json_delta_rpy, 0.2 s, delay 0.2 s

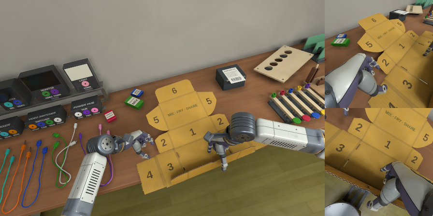R 503 77 35, -40 11 -91, 90 23 -37, 68, tips 16 -8 122, 15 105 124, 6 44 75, -10 40 66, -21 39 60. L 574 333 57, -19 -49 -85, -96 26 7, 34, tips 15 -13 124, 15 -80 125, 6 -44 74, -10 -40 66, -21 -39 60. Base. Camera 161 218 736, 68 5 -73, -8 -99 -14

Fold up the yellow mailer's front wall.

{"right": {"grip": 0.73}, "left": {"position": {"x": 11.1, "y": -1.0, "z": -16.1}, "rotation": {"roll": -4.0, "pitch": 2.5, "yaw": 5.9}}}
